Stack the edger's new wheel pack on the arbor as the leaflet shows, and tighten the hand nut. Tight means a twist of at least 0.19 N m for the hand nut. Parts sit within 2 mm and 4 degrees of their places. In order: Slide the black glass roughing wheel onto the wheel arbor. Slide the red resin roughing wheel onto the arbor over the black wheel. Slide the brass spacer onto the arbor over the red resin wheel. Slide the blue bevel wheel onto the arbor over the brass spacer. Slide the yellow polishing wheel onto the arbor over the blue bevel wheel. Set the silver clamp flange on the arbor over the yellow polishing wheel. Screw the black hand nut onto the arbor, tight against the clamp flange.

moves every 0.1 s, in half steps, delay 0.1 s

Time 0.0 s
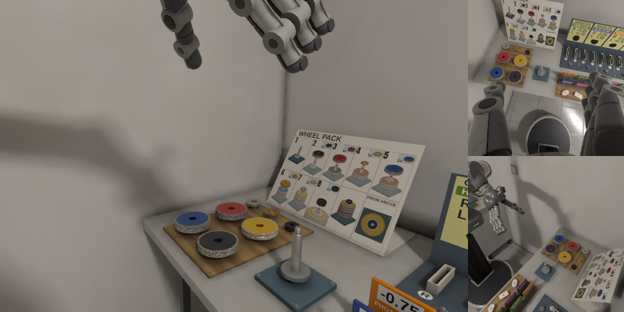C512 R501485334547576545570499429153t500408676i530590678m500590678r470590678e374462303

hold
B500500503
B500500511
B500500521
B500500532
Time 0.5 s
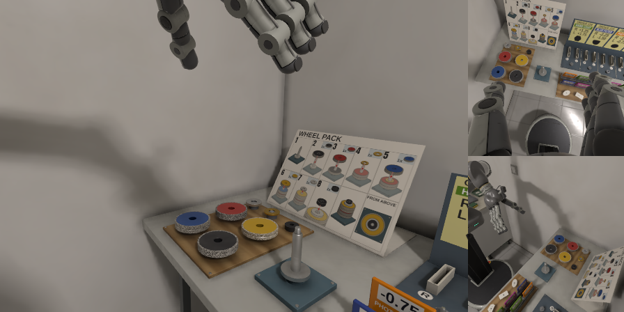C512 R500485335546576545571499430153t500408676i530590678m500590678r470590678e373461303

B500500542
R497500501 B500500551
B500500558
B500500564
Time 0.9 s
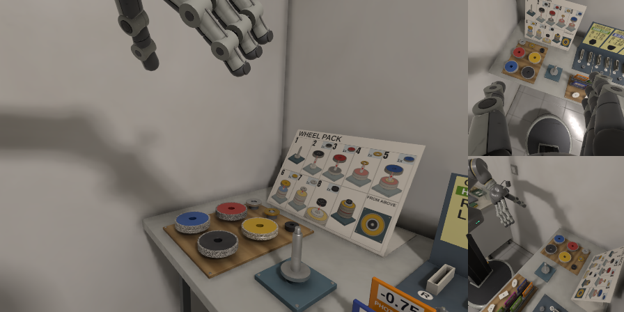C512 R483485343539576552580499441153t500408676i530590678m500590678r470590678e364462295

B500500570
B500500575
B500500577
B500500577
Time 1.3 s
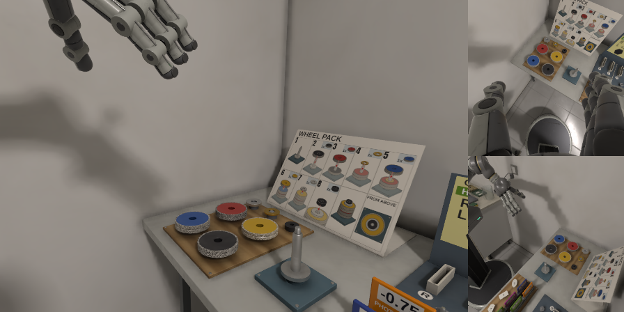C512 R457485352527576559592499460153t500408676i530590678m500590678r470590678e352462278

B500500577
B500500575
B500500572
B500500567
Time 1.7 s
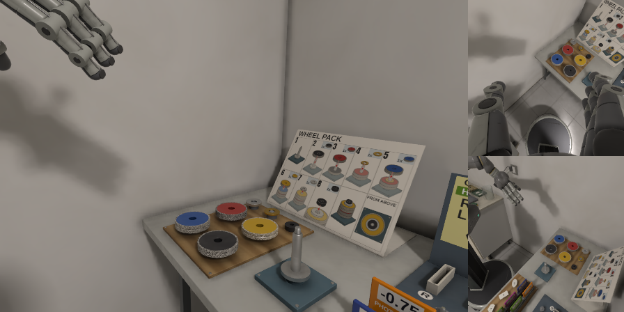C512 R432485354514576563598499480153t500408676i530590678m500590678r470590678e343462258

B500500561
B500500554
B500500546
B500500536
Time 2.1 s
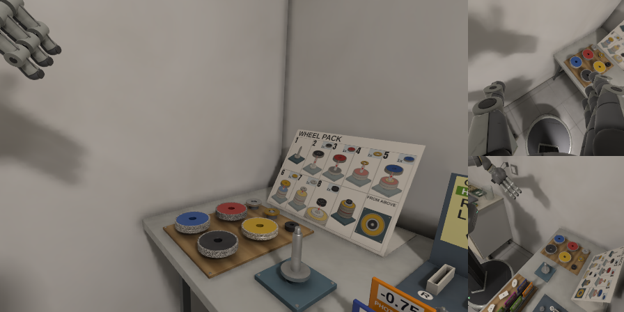C512 R406485351501576565600499500153t500408676i530590678m500590678r470590678e340462240

B500500526
R502500501 B500500516
R503500502 B501500505
B510500490
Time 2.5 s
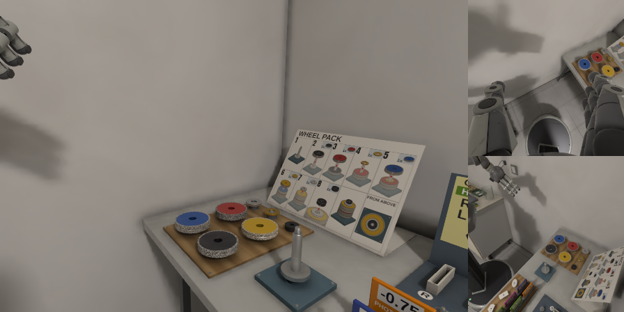C512 R398485349496576565600499507153t500408676i530590678m500590678r470590678e339462232

R502500501 B524499474
R502502508 B539499460
R504504509 B548498451
R504502505 B552497445
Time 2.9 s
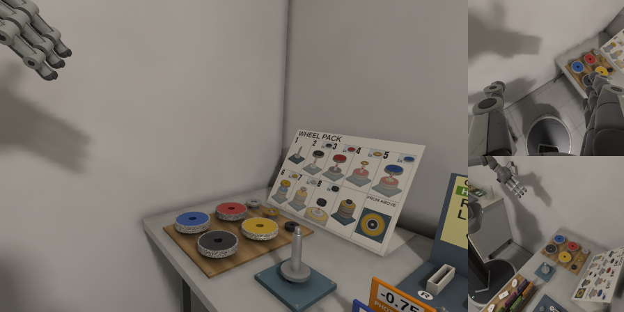C512 R409485364502576565600499499153t500408676i530590678m500590678r470590678e340462249

B550497448
B543498458
B531499470
R497498494 B516500484
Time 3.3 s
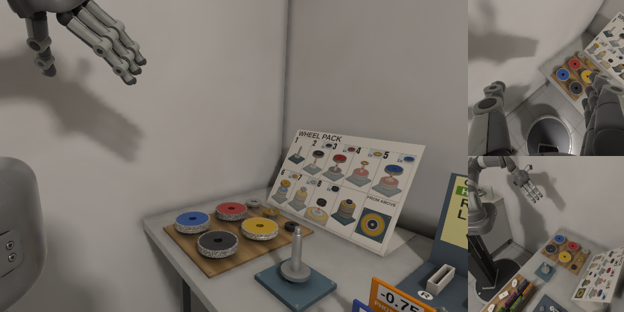C512 R432485388511576564599499484153t500408676i530590678m500590678r470590678e346461285

R495496493
hold
hold
hold
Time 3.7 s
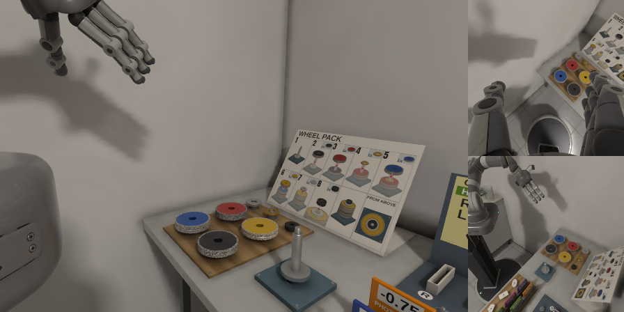C512 R434485389512576564598499482153t500408676i530590678m500590678r470590678e348461291

hold
hold
hold
hold
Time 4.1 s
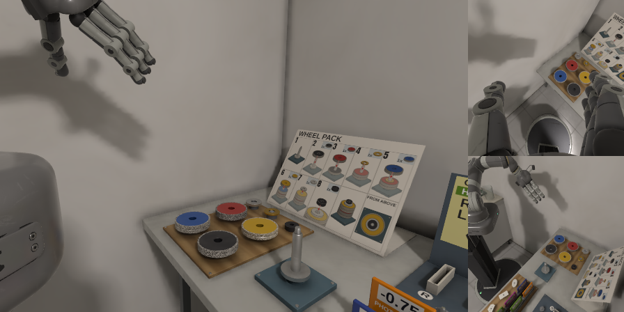C512 R434485389513576564598499482153t500408676i530590678m500590678r470590678e348462291

hold
Ri500504499r500504499
Ri500514494r500514494
Ri500522488r500522488
Ri500522487r500521488
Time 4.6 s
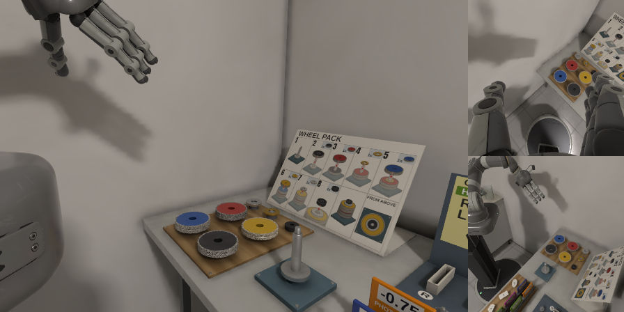C512 R434485389513576564598499482153t500408676i530598675m500590678r470598675e348462291

Ri500516489r500516489
Ri500513490r500513490
Ri500509492r500505495
Ri500507494
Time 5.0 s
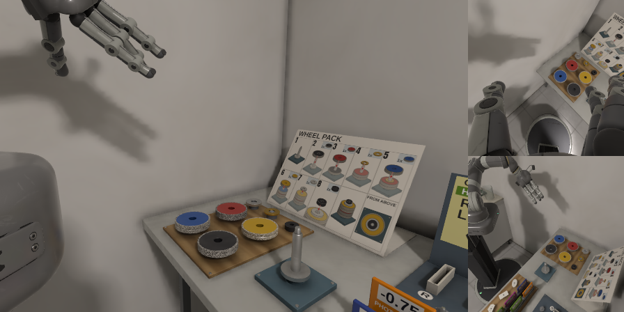C512 R434485389513576564598499482153t500407676i530619661m500590678r470617664e348462291

Rt500502500m500499500r500507493
R502512501497502501500t500510500m500490500
R504528500t500512500m500488500
R517552503495504502500t500511499m500489499
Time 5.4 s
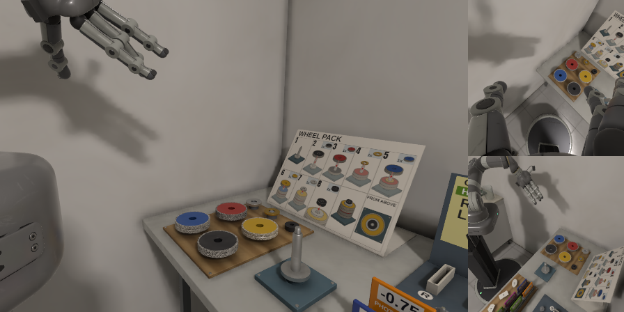C512 R434487389513577563598499481148t500413677i530625657m500584679r470618663e348462291

R534574505492504502500t500509499m500490499
R550584510492504502500t500508500m500489500
R560584509493506501500t500507500m500489500
R565582507493506501500t500507500m500495500
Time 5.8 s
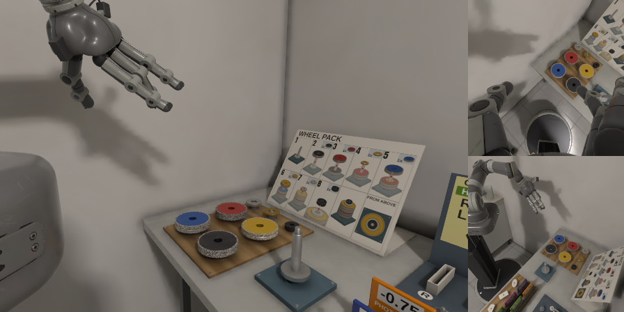C512 R443503391514580558598499478123t500424676i530625657m500570678r470619662e349465300

R568580509492506502500t500507500m500496500
R572578511492506502500t500499501i500499501m500493501r500505495e534510593
R572576511492506502500t500496500i500500499m500499500r500506495e539518593
R571576508492508502500t500502500i500500499
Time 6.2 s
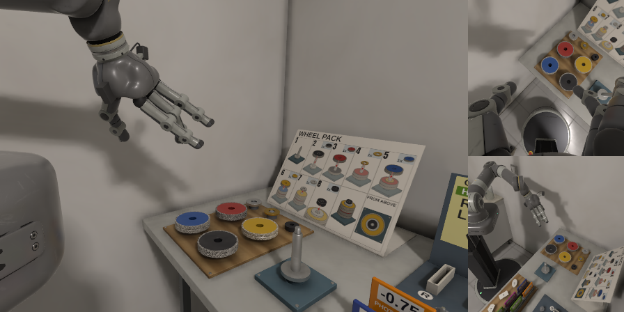C512 R458521393515584552597499474112t500428677i530624657m500563678r470619662e354467319

R571576508492508502500i500501499m500501499
R572576511492506502500t500512500i500498502m500484500r500500499
R569578512490506501500t500503499i500501500m500501500r500501499
R566580510490506501500e553550569
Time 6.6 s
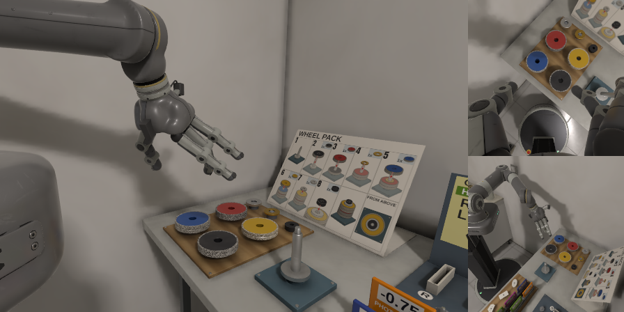C512 R473539395515588545595499470101t500434677i530624657m500557678r470623659e365471339

R562584508493506501500i500501499
R558588508495506502500t500499500
R551590508495504502500
R538588506495504502500e537568528
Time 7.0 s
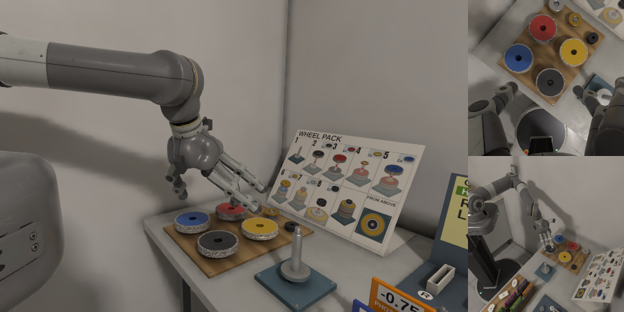C512 R487558397516591539594499466109t500432676i530624657m500565678r470625657e377482353

R524582502496504500500
R512562502497502498500
R503542502
R500522500
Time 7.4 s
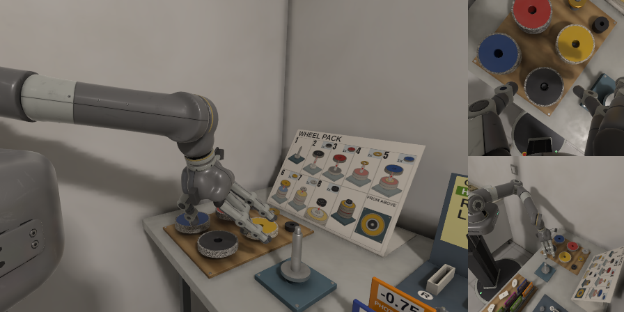C512 R491573398516592536593498464109t500433676i530625657m500565678r470625657e384494357

R500506500
hold
hold
R499512502
R498526503
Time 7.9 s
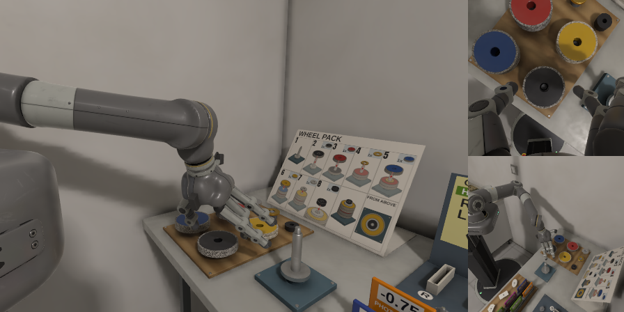C512 R491576398516592536593497464109t500433676i530625657m500565678r470625657e384496357

R497534501
R497534501e498526495
R500526500e500524496
R500516500e502518497
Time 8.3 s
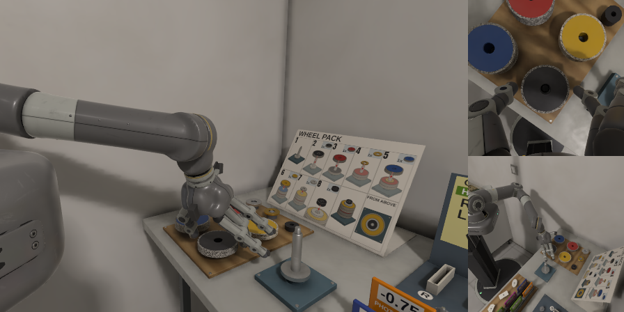C512 R491583398516592535593497464109t500433676i530625657m500565678r470625657e384501356

Re501506498
hold
hold
hold
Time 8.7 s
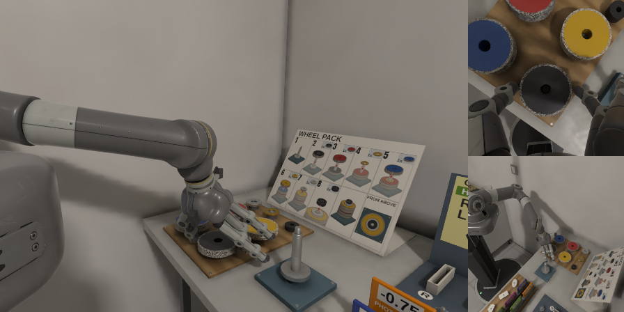C512 R491585398516592536593497464109t500433676i530625657m500565678r470625657e384503356

Rt500507500m500495500
hold
Rm500495500
Rt500502500m500495500
Rm500495500
Rt500501500m500495500
Rt500503500m500499500
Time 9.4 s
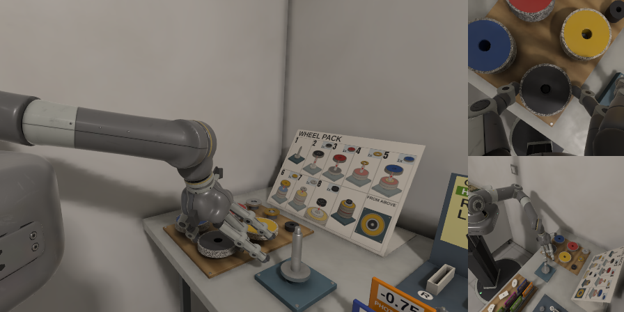C512 R491585398516592536593497464096t500438676i530625657m500558678r470625657e384503356

Rt500504500
Rt500504500i500499501m500492500r500499501
Rt500515500i500495505m500473498r500496504
Rt500526498i500493506m500457493r500493506
Rt500530497i500493506m500454490r500491507
R500492500t500532496i500492506m500454489r500490508
R500476500i500492506m500454489r500493505
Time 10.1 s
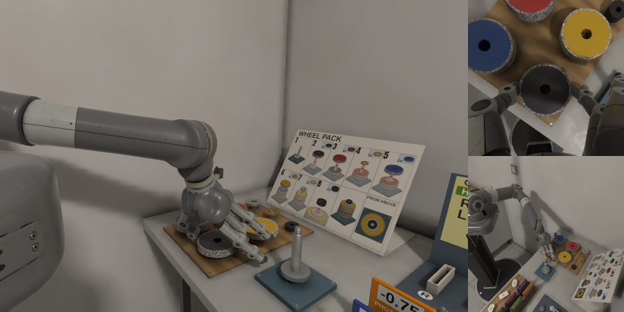C512 R491585398516592536593497464092t500440676i530619662m500555678r470617664e384503356

R504450498i500492506r500497502
R507422495500502500500i500492505r500498501e501448510
R519406488i500492505r500497502e512438516
R532404479500502500500i500492505r500496503
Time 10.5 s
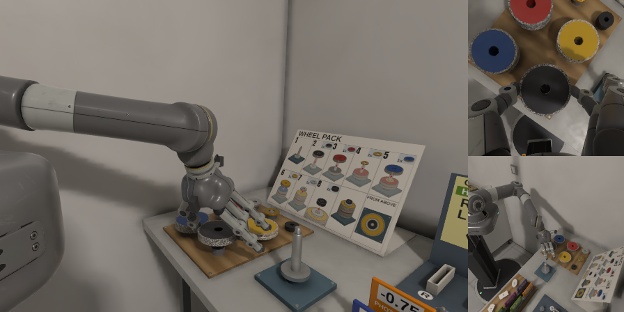C512 R491575398517592536593497464091t500441676i530610669m500555678r470609669e384496357

R547412469i500492504r500495503
R558422462500502500500i500494503r500498501
R570436454r500501499e567442536
R579454450499502502500i500496502r500499500e581452539
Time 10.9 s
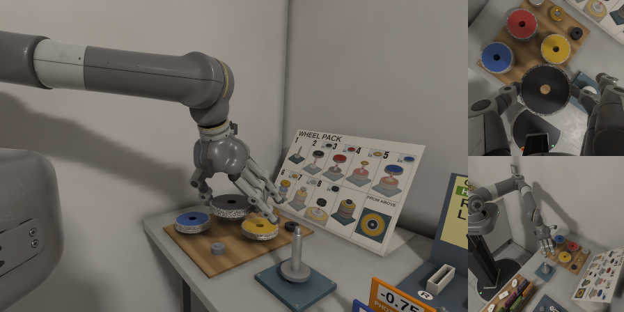C512 R501555392517592535593497462091t500441676i530600674m500555678r470604673e391480363

R582470448500504500500e592460536
R582484448i500496502r500496502e594474533
R577500449500502500500r500495502
R567512455500504500500
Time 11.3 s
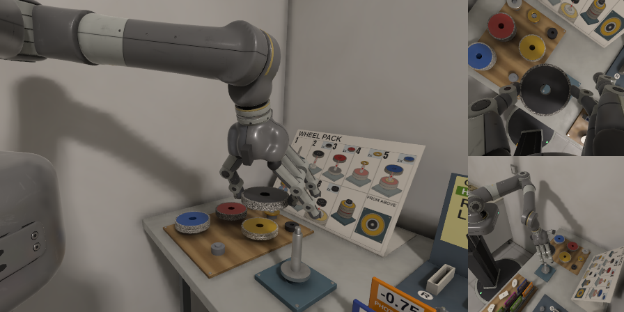C512 R519549381518592535592497461091t500441676i530596676m500555678r470603673e410472371

R553518463r500495502
R537524475i500499500r500495502
R522524485
R508520493498502499500
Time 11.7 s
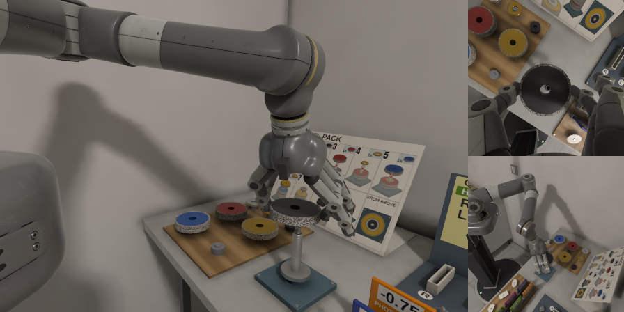C512 R531552373518592535591498459091t500441676i530595676m500555678r470598675e426472375

R501512498
R498502499
hold
hold
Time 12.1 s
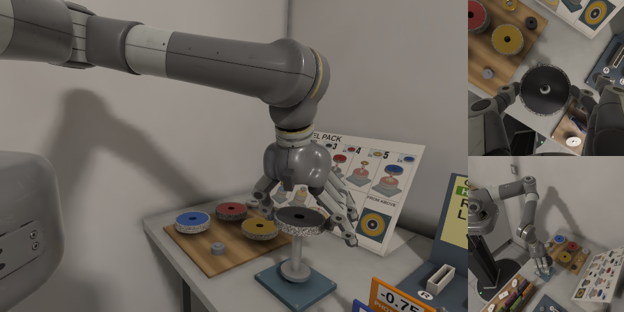C512 R533556372518592534591497459091t500441676i530594676m500555678r470595676e427474376

hold
R498504499
R499510502e497514501
R500516500e499522502
R500518500e499518502
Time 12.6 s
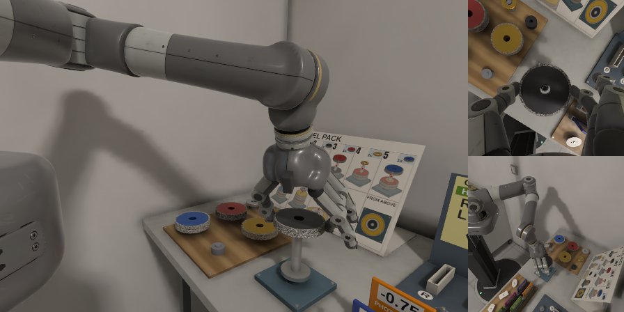C512 R533558372518592534591497459091t500441676i530594676m500555678r470595676e427476376

R498520499
R498524499
R500530500
R500540500
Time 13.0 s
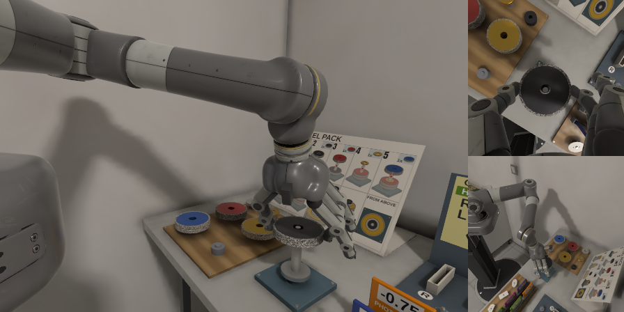C512 R532562372518592534591497459091t500441676i530594676m500555678r470595676e427480376

R501548498
R499554497e503544499
R498548499
R500536500
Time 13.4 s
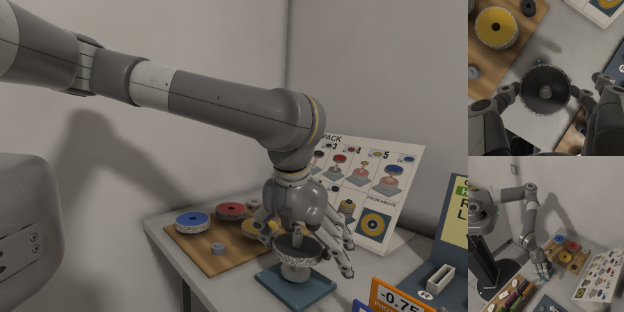C512 R533574372518592534591497459091t500440676i530594676m500555678r470595676e428487376

R501522498
R499516497
R498512499
R500510500
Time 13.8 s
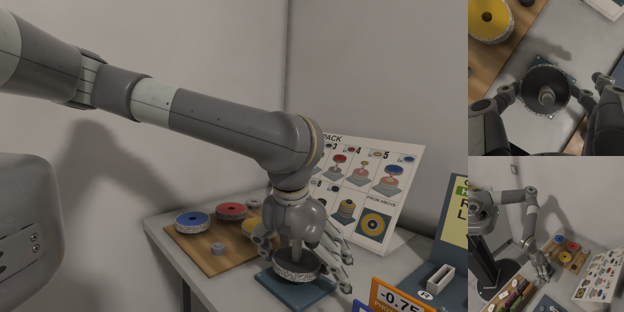C512 R533581372518592534591497459091t500440676i530594676m500555678r470595676e428492376

R500504500
hold
hold
Rt500524498m500464494
R500494500t500508500m500488500
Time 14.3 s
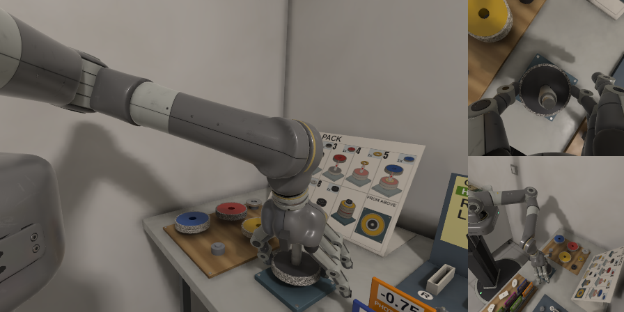C512 R533582372518592534591497459091t500440676i530594676m500555678r470595676e428493376

R498482503t500499500m500501500
R494466510t500498500m500502500
R484452532t500497500m500502500e474472497
R475446557502496501500i500502499m500501500r500502499e459468495
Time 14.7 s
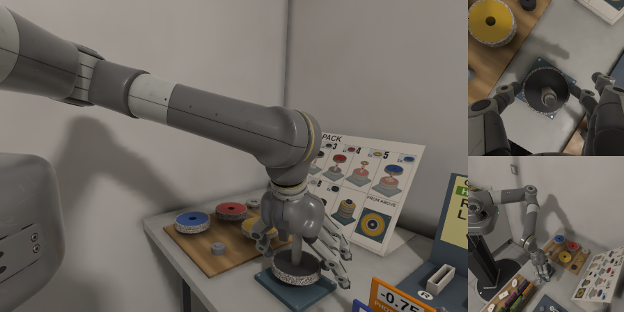C512 R532578373518592535591497459096t500439676i530594676m500558678r470595676e427490376

R467452574502494501500t500496500i500515492m500507500r500515492e454472492
R462462582500492500500i500520489m500507500r500517491
R461470588501490498500i500520488r500517490
R460478590503488499500t500498500i500516489r500515490
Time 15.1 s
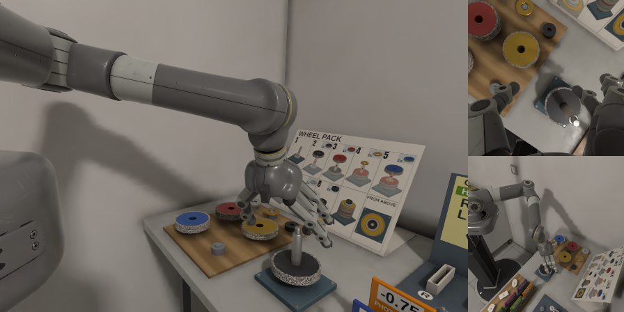C512 R524567391517592536593498463105t500436676i530610668m500564678r470608669e417484374

R460482590503488499500i500511491r500513490e466500490
R460488590503488499500i500507494r500510492e471506490
R459492592503486499500t500499500i500503497e479504493
R459494592503486499500i500505496e482504495
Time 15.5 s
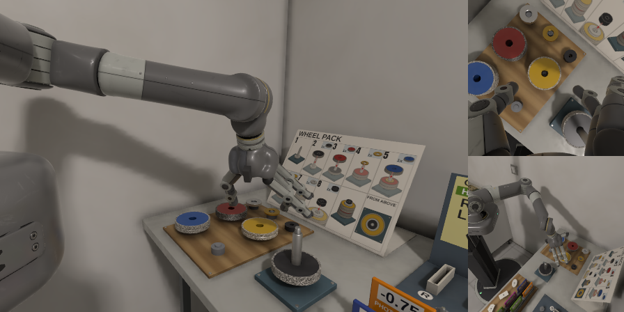C512 R516564409514591538596498471108t500434676i530621661m500565678r470622659e409483372

R459502592504488500500
R459508592504488500500
R460516590503488499500i500501499e497526498
R461524586503488499500
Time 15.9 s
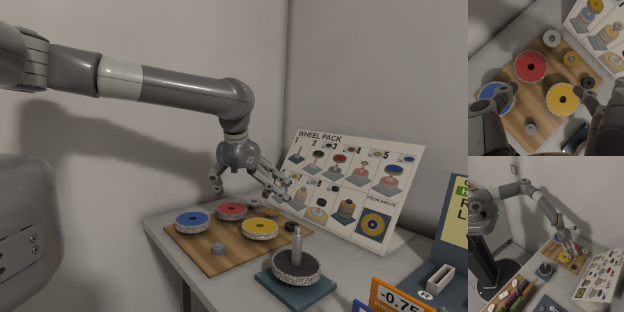C512 R505564432510590542598498481109t500433676i530625657m500565678r470624657e407485371

R468538569503490499500
R480546548504492500500
R492542523504494500500
R499530506503496499500
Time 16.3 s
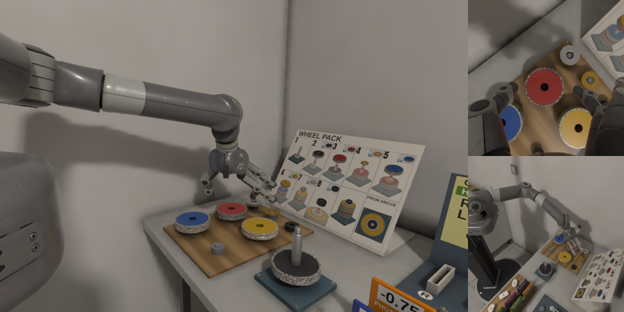C512 R499573446507590543599498489109t500433676i530625657m500565678r470624657e408491371

R501516498e501518498
hold
hold
hold
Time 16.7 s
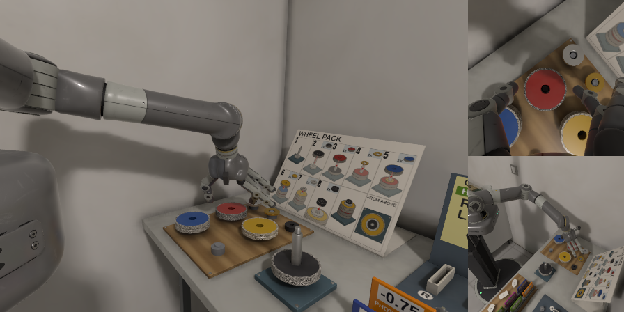C512 R499576446506590544599498490109t500433676i530625657m500565678r470624657e408495371

R501512498
R501524498
R501532498
R501532498
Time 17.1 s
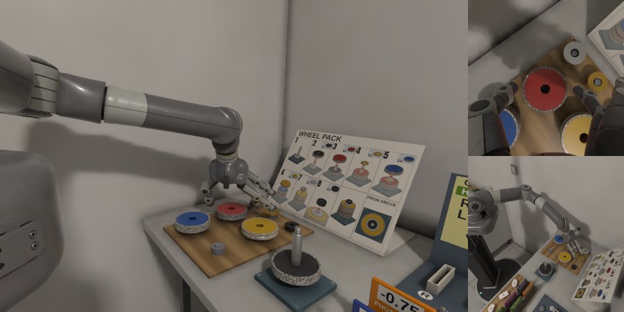C512 R499579446506590544599498490109t500433676i530625657m500565678r470624657e409496371

R501524498
R500514500
R498508499
hold
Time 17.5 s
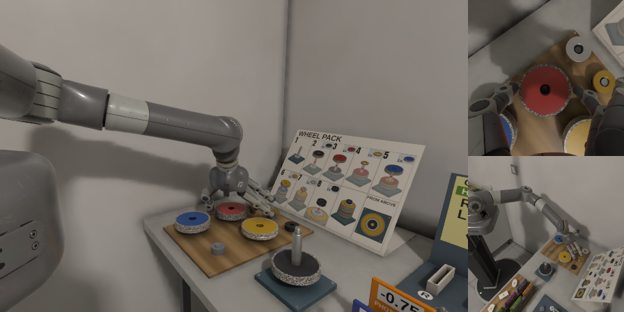C512 R499584446506590544599498490109t500433676i530625657m500565678r470624657e410498371

R500500500
hold
Rt500504500m500497500
Rt500505500m500496500
Rm500496500
Rm500496500
Rm500496500
Rt500502500m500496500
Rt500503500m500495500
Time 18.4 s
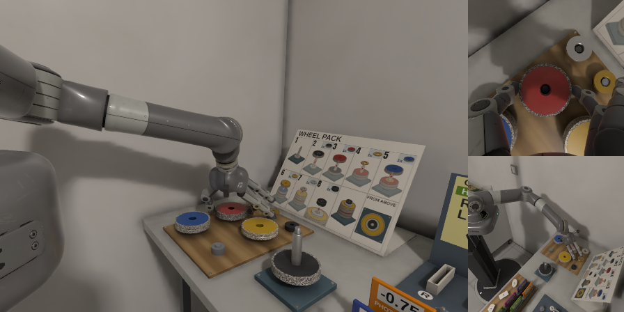C512 R499584446506590544599498490098t500437676i530625657m500558678r470624657e409499371

Rt500504500
Rt500504500i500499501m500492500
Rt500516500i500495504m500475498r500495504
Rt500527498i500493506m500459493r500493506
Rt500530497i500493506m500455491r500493506
R500496500t500532496i500492506m500454490r500492506
R500482500t500532496i500492506r500492506e494494499
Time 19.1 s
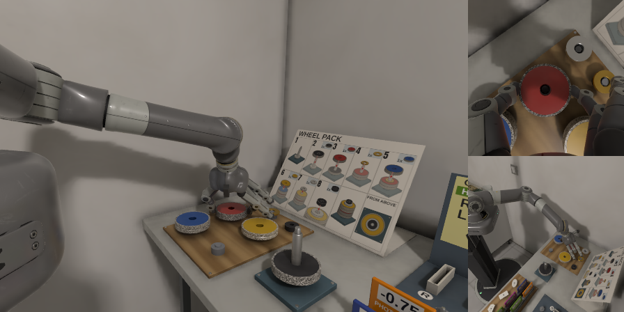C512 R499584446506590544599498490093t500439676i530620661m500555678r470619661e410499371

R502462497i500492506r500492506e491484500
R506436481i500492505m500453489r500492505e490466501
R515416465500502500500i500492505r500492505e492452502
R524418445500506500500
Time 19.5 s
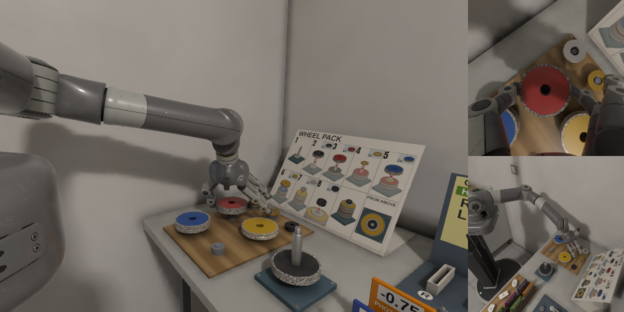C512 R499579445507590544599498490092t500440676i530611668m500555678r470611668e408495371

R532428431500508500500i500493504r500494504
R537442420500510500500
R539450412500510500500
R540460410499510502500i500497501r500500499e510466503
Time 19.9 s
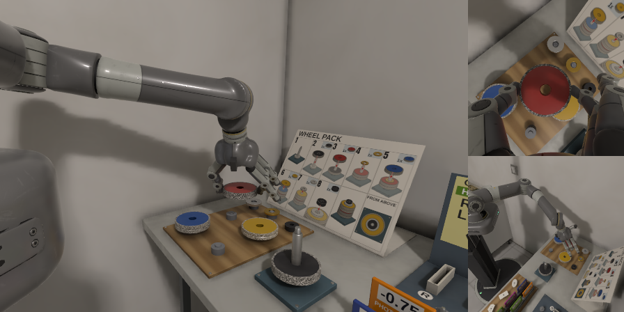C512 R505563432509589544599497485092t500440676i530603673m500555678r470603673e406484371

R541464408497512501500e516476504
R542470406498514499500i500498501r500501499e519470504
R543476405500514500500i500496501r500496502e527466506
R544482403499512502500e534478510
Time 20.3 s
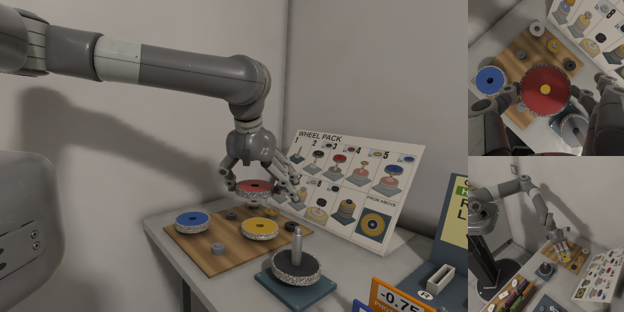C512 R515554410514589543597497475092t500440676i530598675m500555678r470601673e408477371

R544484403499512502500e542478510
R544492403498512499500
R542498406498512499500
R537504415500510500500
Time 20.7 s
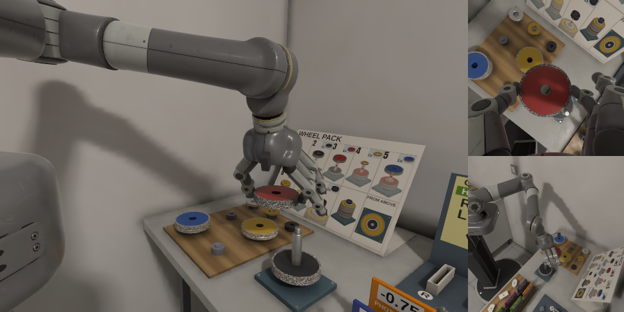C512 R525551388517589541594498466092t500440676i530594676m500555678r470597676e417472373

R532514428500508500500
R520520456499508502500
R508520482
R501512494498502499500
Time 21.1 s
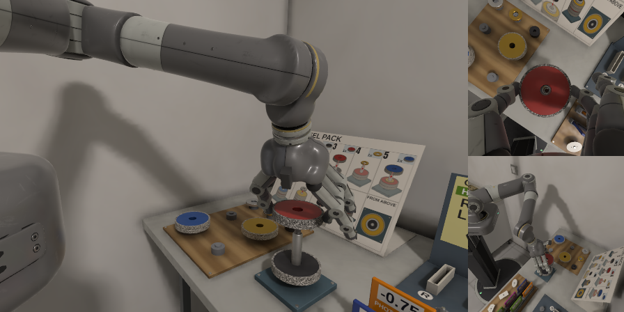C512 R532554374520589541592498460092t500440676i530594676m500555678r470597676e427470375

R499502497
hold
hold
R501504498e502512501
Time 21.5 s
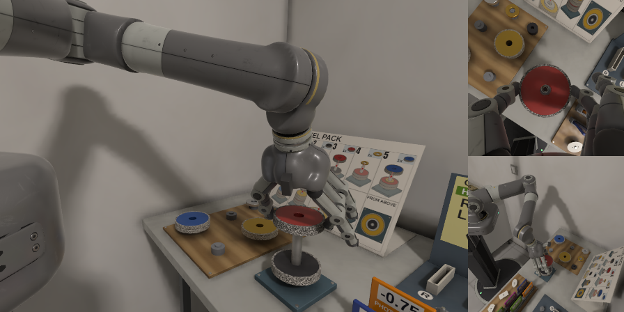C512 R532556372520589540591498459092t500440676i530594676m500555678r470597676e427472376

R501510498
R500516500
R498518499
R499520497
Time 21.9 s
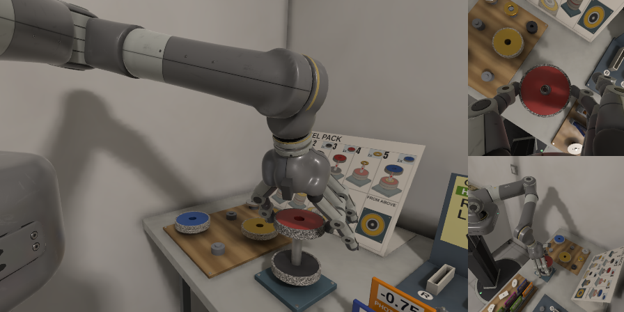C512 R533559372520590540591498459092t500440676i530594676m500555678r470597676e427475376

R499522497
R500530500
R500538500
R500544500
